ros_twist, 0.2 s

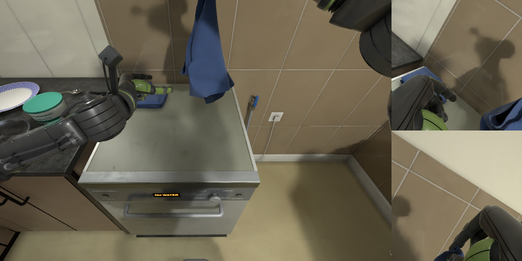R 679 -26 467, 62 1 -78, 77 -20 61, 0, tips 14 38 123, 17 52 124, 7 45 63, -10 43 56, -22 42 51. L 537 107 270, 66 -66 -35, -71 -71 1, 53, tips 15 -1 124, 15 -93 126, 6 -44 74, -10 -40 66, -21 -39 60. Base. Head 0 46. Camera 104 1 529, 69 0 -72, 0 -100 0

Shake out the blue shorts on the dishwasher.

right_twist: {linear: {x: 0.000, y: 0.000, z: 0.000}, angular: {x: 0.00, y: 0.00, z: 0.00}}
right_gripper: {position: 0.000}
right_thumb: {thumb_x: 0.000, thumb_y: 0.000, thumb_z: 0.000}
right_index: {index_x: 0.000, index_y: 0.000, index_z: 0.000}
right_middle: {middle_x: 0.000, middle_y: 0.000, middle_z: 0.000}
right_ring: {ring_x: 0.000, ring_y: 0.000, ring_z: 0.000}
right_little: {little_x: 0.000, little_y: 0.000, little_z: 0.000}
left_twist: {linear: {x: 0.000, y: 0.000, z: 0.000}, angular: {x: 0.00, y: 0.00, z: 0.00}}
left_gripper: {position: 0.053}
left_thumb: {thumb_x: 0.000, thumb_y: 0.000, thumb_z: 0.000}
left_index: {index_x: 0.000, index_y: 0.000, index_z: 0.000}
left_middle: {middle_x: 0.000, middle_y: 0.000, middle_z: 0.000}
left_ring: {ring_x: 0.000, ring_y: 0.000, ring_z: 0.000}
left_little: {little_x: 0.000, little_y: 0.000, little_z: 0.000}
cmd_vel: {linear: {x: 0.000, y: 0.000}, angular: {z: 0.00}}
head: {pan: 0.00, tilt: 0.00}
